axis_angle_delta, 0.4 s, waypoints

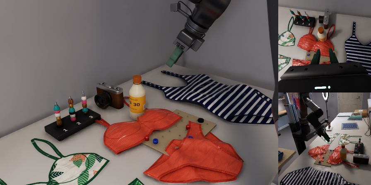R 642 -312 238, 46 21 -86, 42 -91 0, 29. Base. Camera 77 274 526, 70 -55 -45, -62 -78 -1

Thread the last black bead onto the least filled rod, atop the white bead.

position: -5.7 -6.0 -1.5; rotation: -0.25 0.96 0.11 0.2
base: 0.0 0.0 0.0
